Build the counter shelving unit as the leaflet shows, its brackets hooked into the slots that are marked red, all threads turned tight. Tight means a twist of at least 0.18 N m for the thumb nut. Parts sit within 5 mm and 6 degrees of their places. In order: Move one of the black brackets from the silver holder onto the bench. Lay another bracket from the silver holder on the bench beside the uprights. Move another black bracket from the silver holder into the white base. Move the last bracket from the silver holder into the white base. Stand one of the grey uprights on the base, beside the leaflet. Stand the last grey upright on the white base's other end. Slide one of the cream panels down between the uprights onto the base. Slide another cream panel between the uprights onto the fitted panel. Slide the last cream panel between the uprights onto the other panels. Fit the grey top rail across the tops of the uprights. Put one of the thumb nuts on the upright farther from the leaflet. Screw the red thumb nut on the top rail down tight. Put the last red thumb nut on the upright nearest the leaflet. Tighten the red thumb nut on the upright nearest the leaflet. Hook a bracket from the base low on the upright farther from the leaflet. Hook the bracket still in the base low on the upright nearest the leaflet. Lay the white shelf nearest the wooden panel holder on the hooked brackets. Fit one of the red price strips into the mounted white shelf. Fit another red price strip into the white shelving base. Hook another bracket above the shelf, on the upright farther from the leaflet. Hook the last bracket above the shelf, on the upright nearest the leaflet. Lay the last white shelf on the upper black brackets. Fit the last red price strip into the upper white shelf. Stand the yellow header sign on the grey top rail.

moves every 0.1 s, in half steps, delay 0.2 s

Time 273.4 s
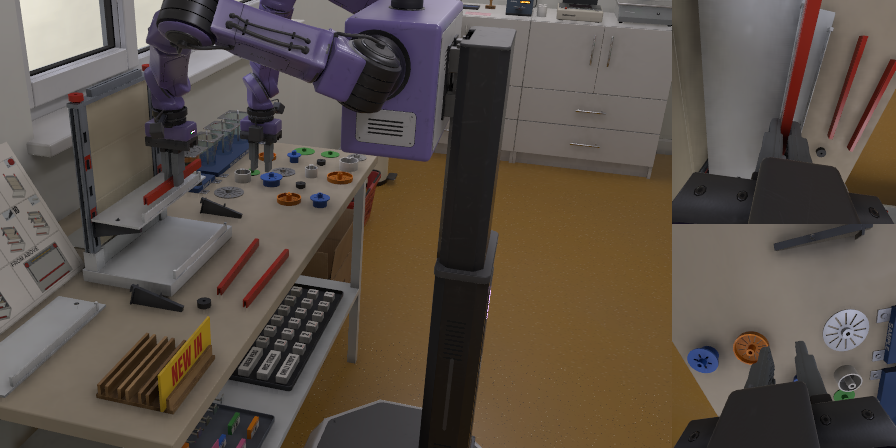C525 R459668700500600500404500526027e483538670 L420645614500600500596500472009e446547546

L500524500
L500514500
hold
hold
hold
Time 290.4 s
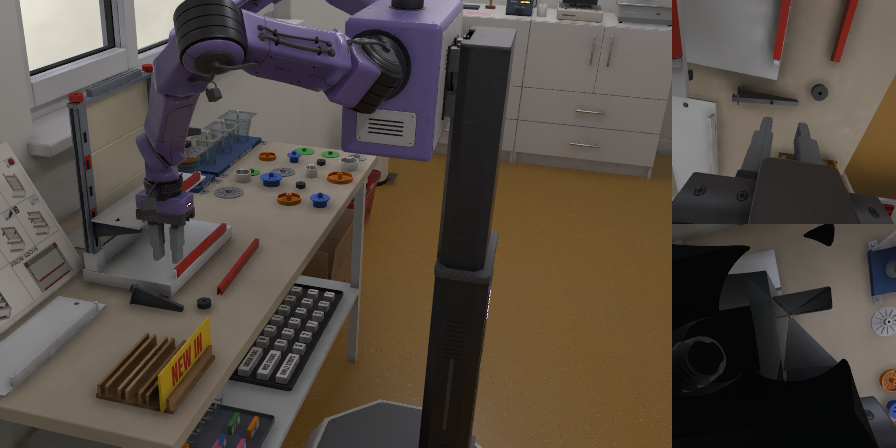C525 R411631652472596509527499596011e484544697 L426663563500600500596500473027e458549513

R490500504
R494502502
R496508502e496512502
R496516502
R496518502
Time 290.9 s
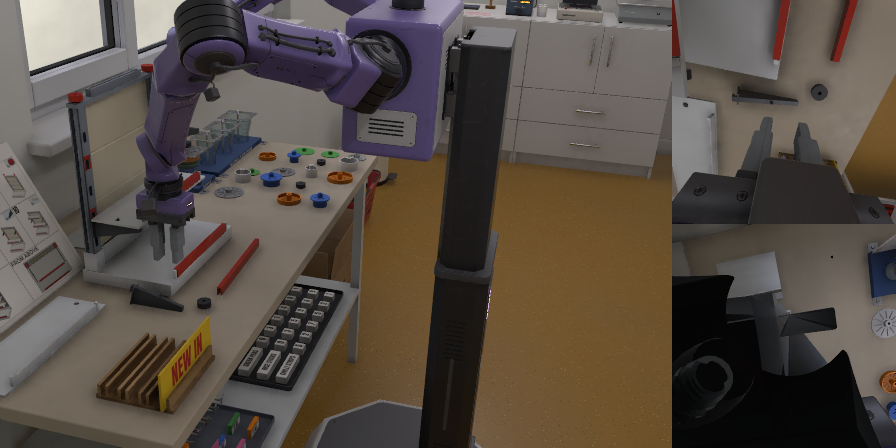C525 R410631652472596509527499596011e484545696 L427663563500600500596500473027e458549513

R496514502
R496508502
hold
hold
R496504502500500500516 L496508502506476508500
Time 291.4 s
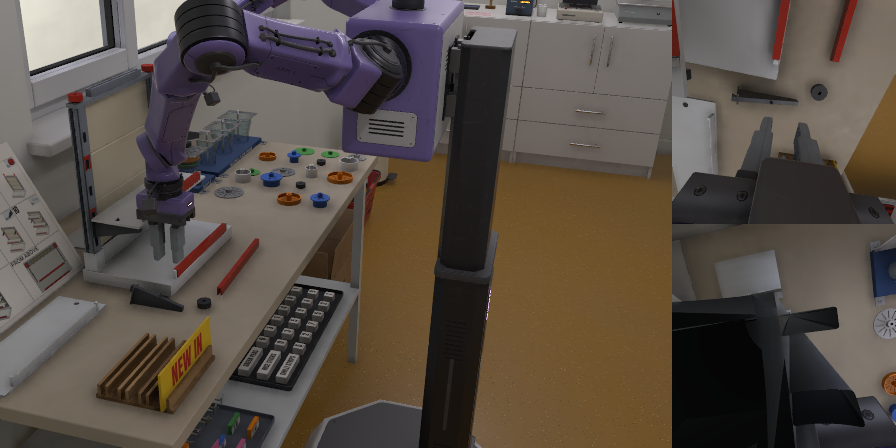C525 R410634652472596509527499596011e483547697 L427663563499600500596500473027e458549513

L492514502510450516500
R498500502 L492518502514432520500e504498496
R502492500 L492518502514428522500e504506490
R510476498 L496518502516428522500
R518458496 L494518502520426522500
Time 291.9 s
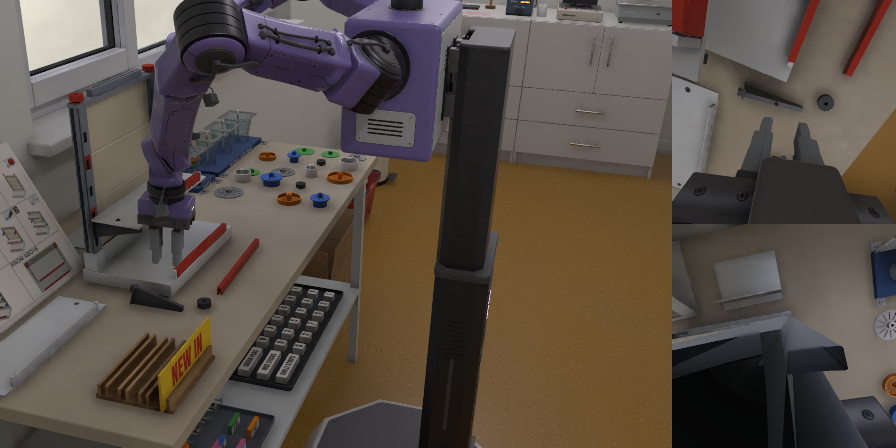C525 R409634652472596509527499596027e483547697 L425665564492600503600508496027e459548513

R522444494 L494518502524428522500
R526436498e522464514 L494520500526428520500
R540434524e538460538 L492518500528430520500
R552436558e556460564 L492518500532430520500
R549446590e564468578 L492516502534430518500
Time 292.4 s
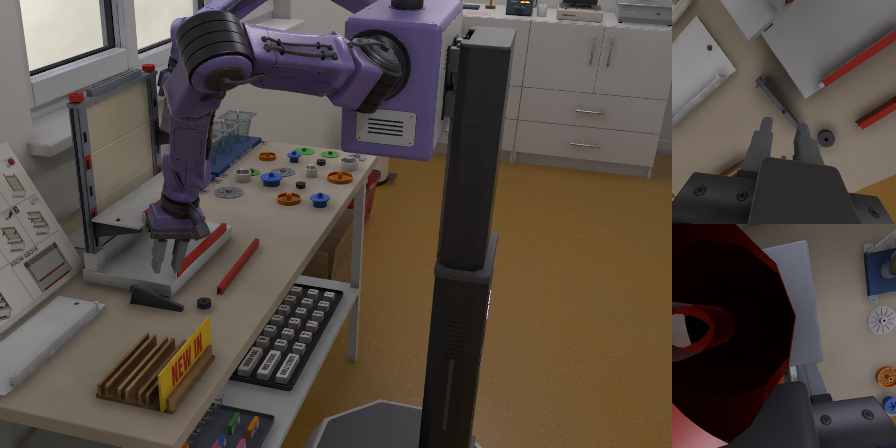C525 R412625652472596509527499596027e486541698 L424669564473596509584519550027e461555507

R535462608e562486580 L494516502538432518500
R509480620e550506572 L494516502540434518500
R489494626e540522564 L492516500538438516500
R475502628e532528554 L494512500528456512500
R473506624e524530544
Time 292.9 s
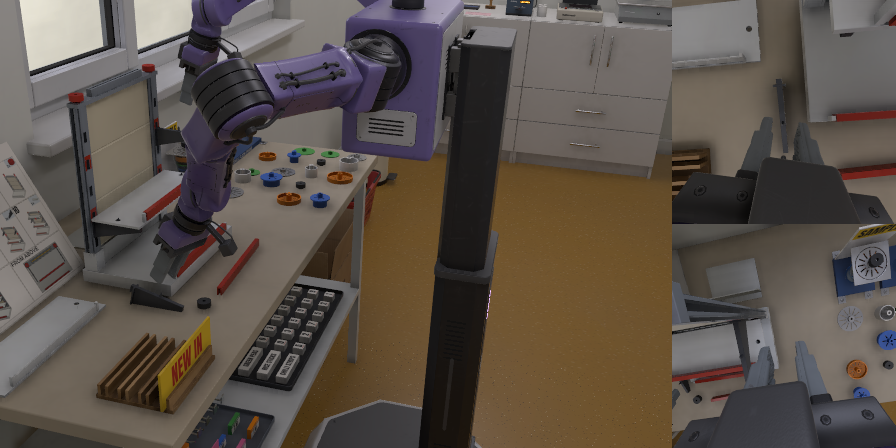C525 R421615669471595508527500596027e499536713 L423673564454588514545510589027e468569498

R481504588e516520528
R490502546e506512514
Re500506504
hold
L500500498
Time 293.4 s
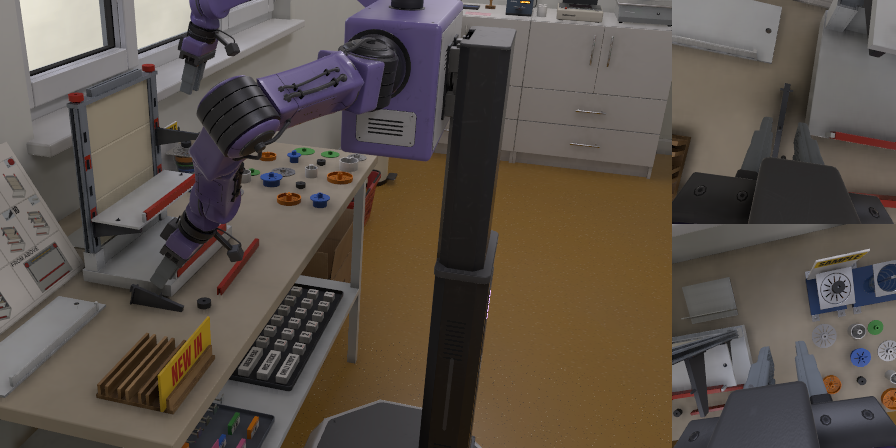C525 R416615692472596508527500596027e504541722 L422674565447584515527500596027e470573496

hold
hold
hold
hold
L500500500
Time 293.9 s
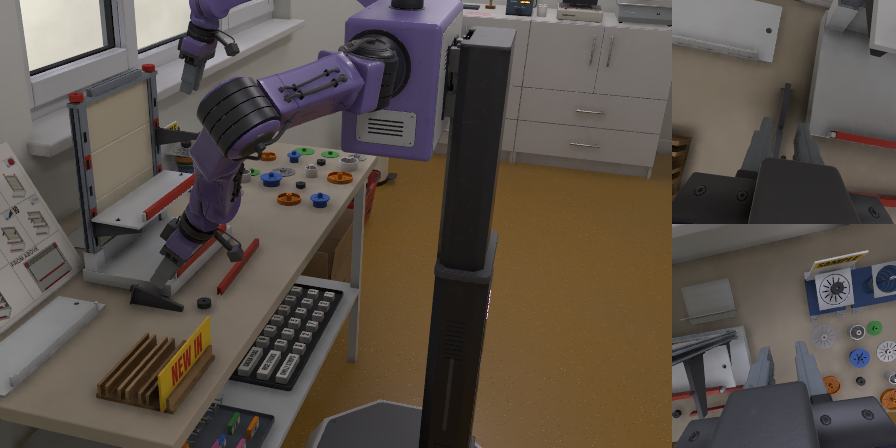C525 R416615692472596509527499596027e504541723 L422675564447584515527500596027e470573496

hold
hold
hold
L486522504500500496500
L472544506498498494500
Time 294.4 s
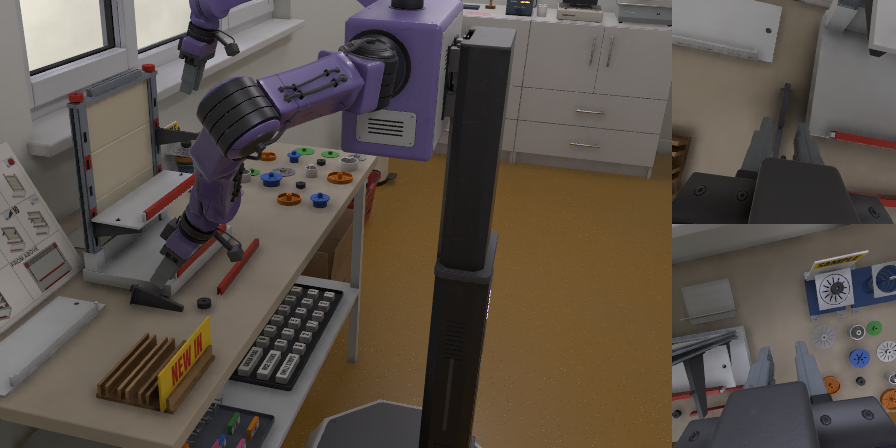C525 R416615691472596509527499596027e504541722 L422674564447584515527500596027e470573496

L460560510
L460560510
L468550510
L478538506
L488522502
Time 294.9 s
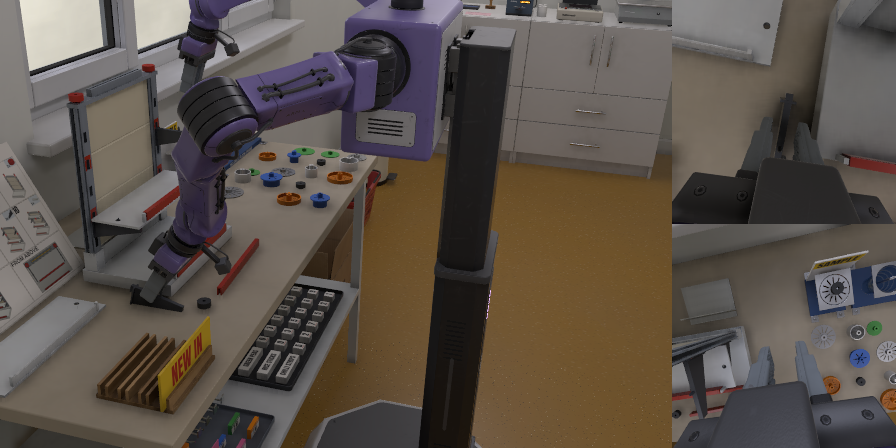C525 R416615692472596509527499596027e504541722 L415685566449585513526500597027e462575504

hold
hold
L500500500
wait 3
L500500500500500500473
hold
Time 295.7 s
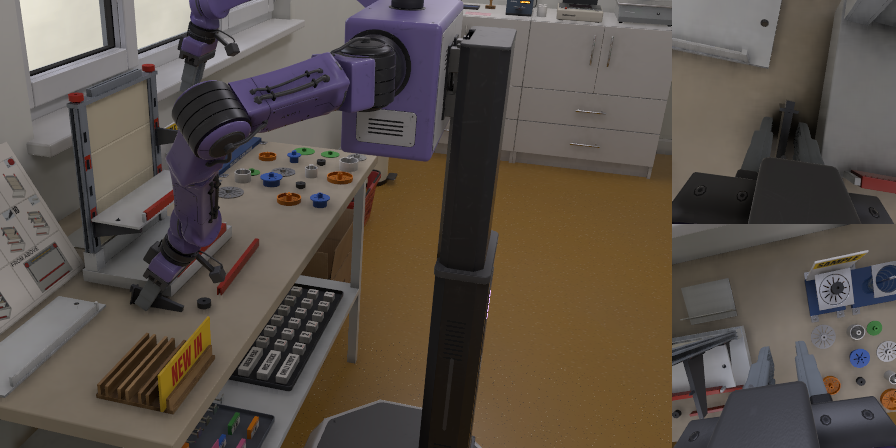C525 R416615691472596509527499596027e504541722 L413688567449585513526500597027e459578507

hold
hold
L500490500
L500470500
L500446500
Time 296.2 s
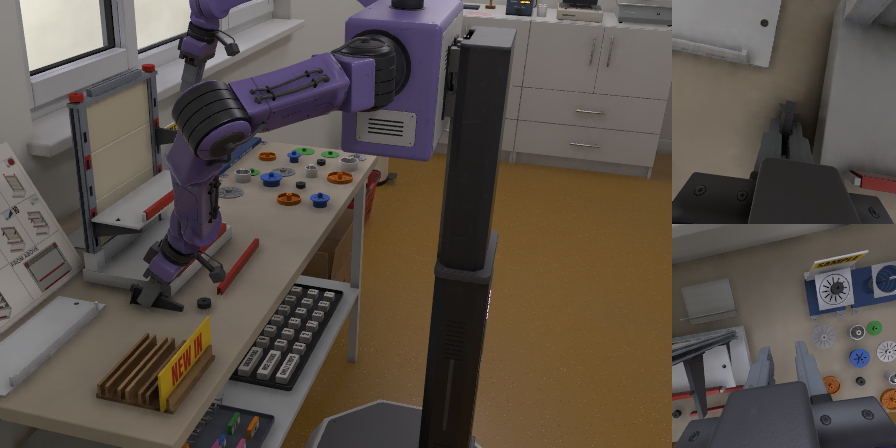C525 R416615691472596509527499596027e504541722 L413688567449585514526500597011e459578507

L500430500
R502498500 L512416502500500498500
L536402502498502490500
L552392508496502484500
L556384514494502482500
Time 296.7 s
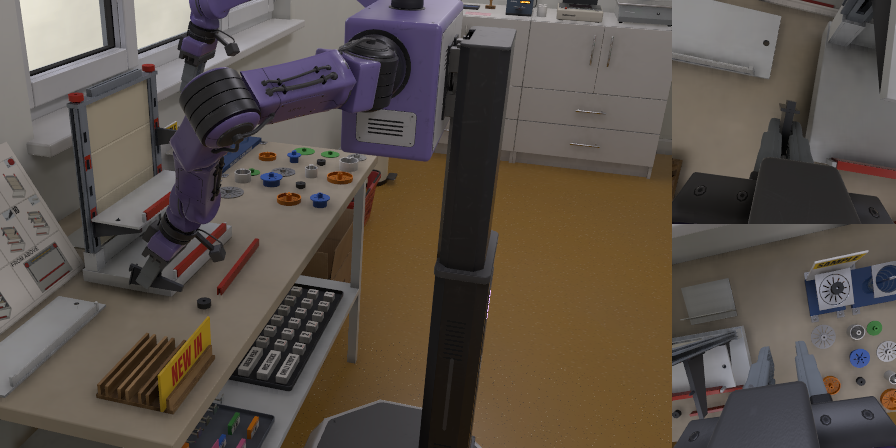C525 R416615691472596509527499596027e504541722 L414675567450585514526500597011e463572503

L542382522494502480500
L524382528494502480500
L496390536494502482500e494454512
L466402544496502486500
L436414550496500490500
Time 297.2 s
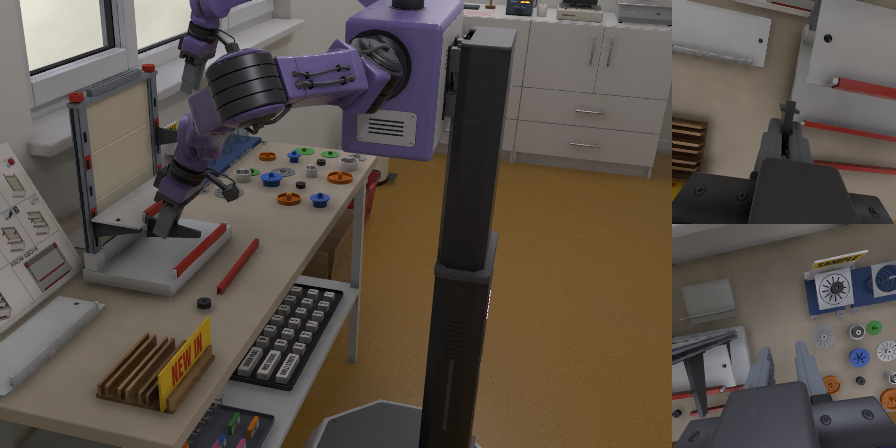C525 R416615691472596509527499596027e504541723 L423650570462592511527500596011e472563495

L418422555498500490500
L410434555498500492500
L412446553e452464570
L420468542500500498500e458482560
L432490530e464498550
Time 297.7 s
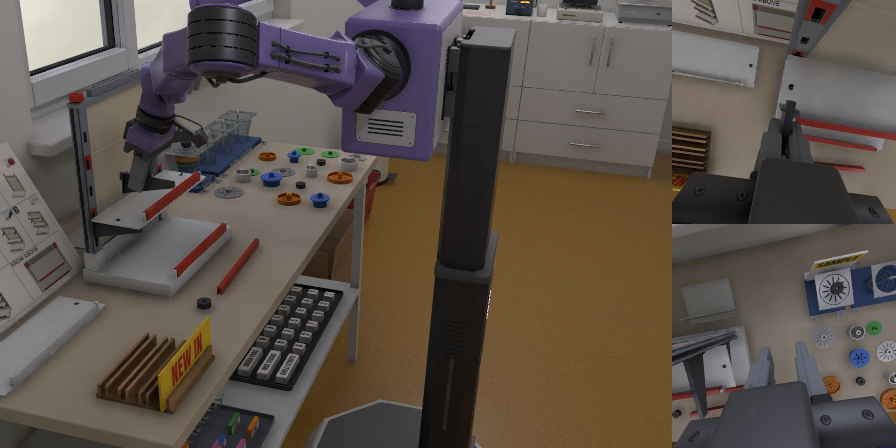C525 R416615692472596509527499596027e504541722 L408632581470595508528501596011e463550506

L448504518
L470508508
hold
hold
hold
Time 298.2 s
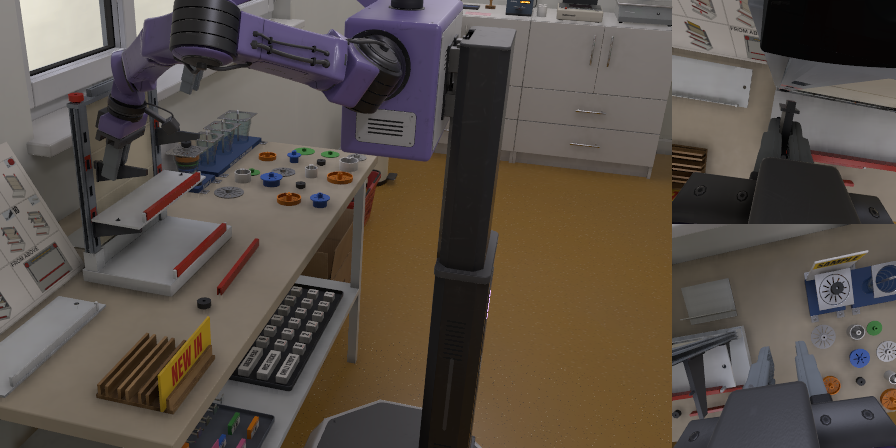C525 R416615691472596509527499596027e504541722 L396631586470595508528500596011e456548517

hold
hold
hold
L500500498
hold
hold
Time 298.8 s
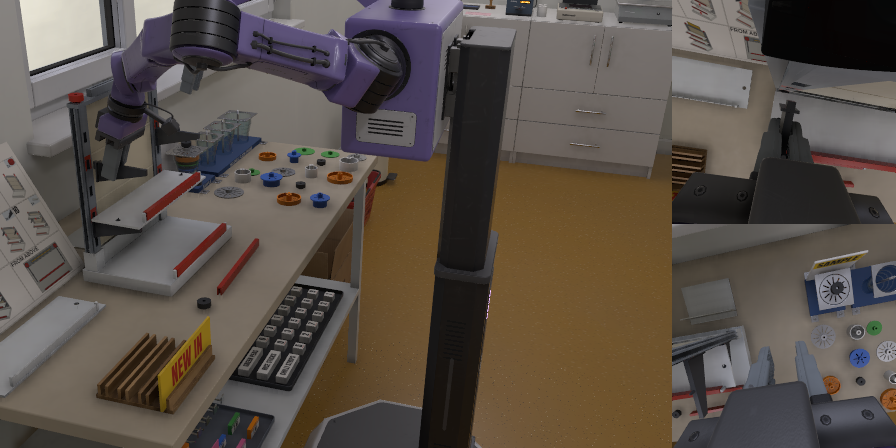C525 R416615691472596509527499596027e504541723 L396631586470595508528500596011e456548517

hold
L490502502504500494500
L482502504506500488500
L476502504
L478500504
hold
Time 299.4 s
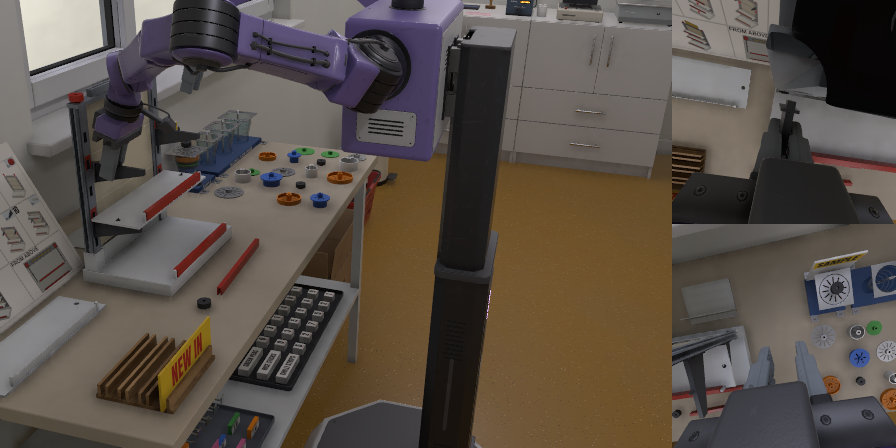C525 R416615691472596509527499596027e504541723 L395631586473596510528498596011e455549517

hold
hold
L500500500
hold
hold
L494500502
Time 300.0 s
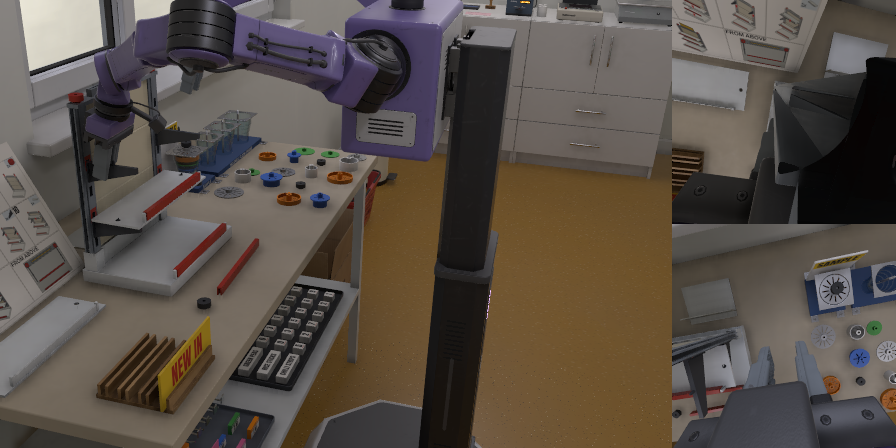C525 R416615691472596509527499596027e504541723 L392631587475596511528496596011e454549519

L488500504
hold
L492502502
L492508502
L492516502
L492518502
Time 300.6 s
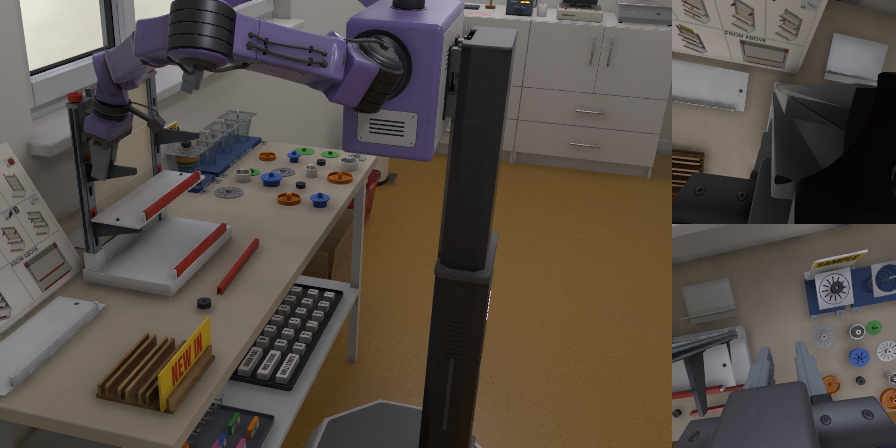C525 R416615691472596509527499596027e504541722 L391631587475596511528496596011e454549520

L492514502
L492510502
hold
hold
L492506502
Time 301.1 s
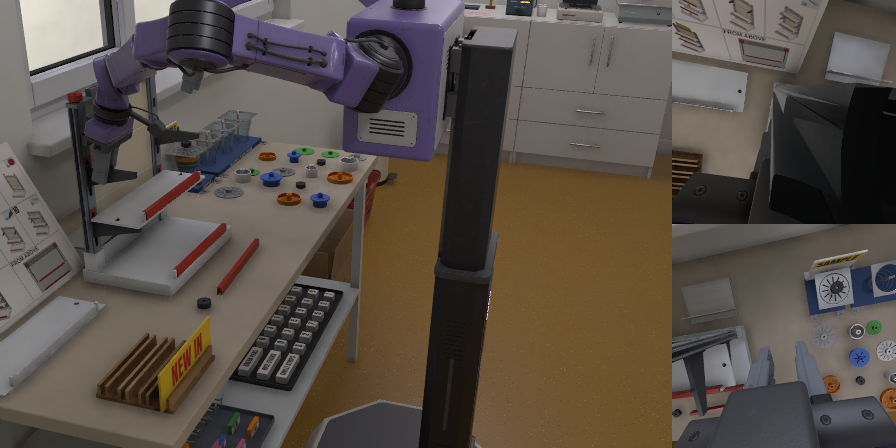C525 R416615691472596509527499596027e504541722 L391633587475596511528496596011e453550521

hold
L492506502502500500513
hold
L494504502
L498498500
L504490498
L512476496
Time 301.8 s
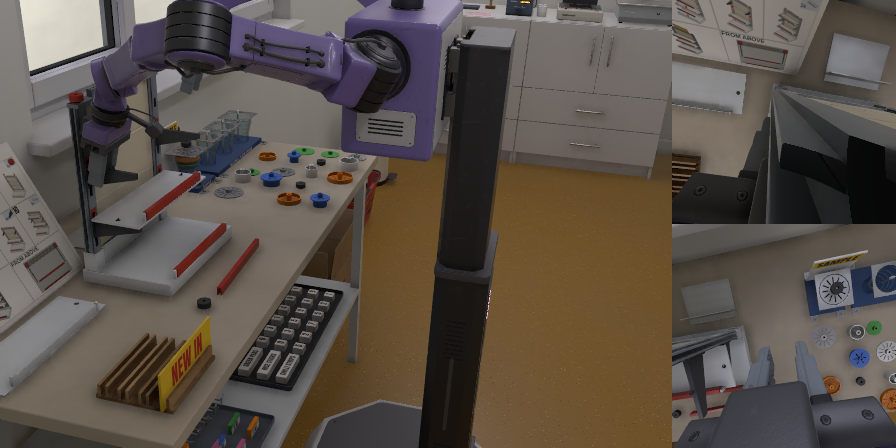C525 R416615692472596509527499596027e504541723 L390634588476596512528496596024e453550521

L518458496e514488482
L520444494e520482478
L522438488498504500500e524482474
L530440464490526498500e532490458
L536446436484552496500
